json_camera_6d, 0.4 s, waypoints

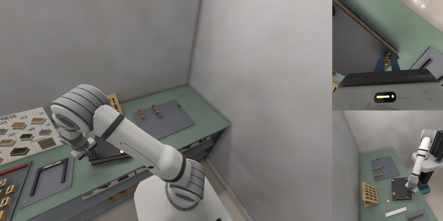R -451 280 687, 1 70 71, -53 60 -59, 16. Base. Camera 1644, 0 -70 -71
{"arm": {"position": [-0.451, 0.280, 0.687], "rotation": [0.846, 0.374, -0.379, -0.533, 0.605, -0.592], "gripper": 0.016}, "base": [0.000, 0.000, 0.000]}

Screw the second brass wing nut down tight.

{"arm": {"position": [-0.451, 0.279, 0.687], "rotation": [0.356, 0.664, -0.657, -0.934, 0.258, -0.246], "gripper": 0.012}, "base": [0.000, 0.000, 0.000]}
